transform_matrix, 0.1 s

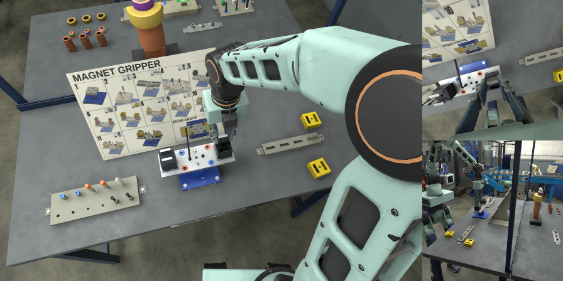R 438 118 170, 0 0 -100, 25 -97 0, 29. Base. Camera 87 145 824, 46 1 -89, 1 -100 0
matrix: 0.969 0.246 0.000 0.438 0.246 -0.969 -0.002 0.118 -0.001 0.002 -1.000 0.170; gripper: 0.029
base: 0.000 0.000 0.000

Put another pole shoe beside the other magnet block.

matrix: 0.969 0.247 0.001 0.438 0.247 -0.969 -0.003 0.118 0.000 0.003 -1.000 0.168; gripper: 0.023
